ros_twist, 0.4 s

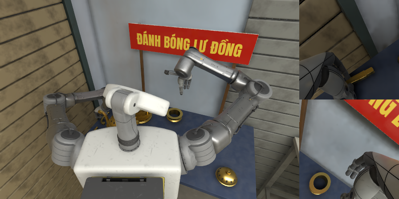R 568 -241 323, 0 0 -100, 94 -34 0, 45, tips 14 20 134, 25 81 135, 7 82 135, -12 82 131. L 657 314 2, 0 0 -100, -37 -93 0, 1, tips 18 -39 121, 19 -65 122, 7 -47 78, -11 -44 70. Base. Camera -303 -87 944, 78 4 -62, 2 -100 -3

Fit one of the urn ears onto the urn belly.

right_twist: {linear: {x: 0.001, y: 0.000, z: -0.001}, angular: {x: 0.00, y: 0.00, z: 0.00}}
right_gripper: {position: 0.045}
right_thumb: {thumb_x: 0.000, thumb_y: 0.000, thumb_z: 0.000}
right_index: {index_x: 0.000, index_y: 0.000, index_z: 0.000}
right_middle: {middle_x: 0.000, middle_y: 0.000, middle_z: 0.000}
right_ring: {ring_x: 0.000, ring_y: 0.000, ring_z: 0.000}
left_twist: {linear: {x: 0.001, y: 0.001, z: 0.049}, angular: {x: 0.00, y: 0.00, z: 0.00}}
left_gripper: {position: 0.000}
left_thumb: {thumb_x: 0.001, thumb_y: -0.003, thumb_z: -0.001}
left_index: {index_x: 0.001, index_y: 0.004, index_z: -0.001}
left_middle: {middle_x: 0.000, middle_y: 0.000, middle_z: -0.009}
left_ring: {ring_x: 0.000, ring_y: 0.000, ring_z: -0.007}
cmd_vel: {linear: {x: 0.000, y: 0.000}, angular: {z: 0.000}}
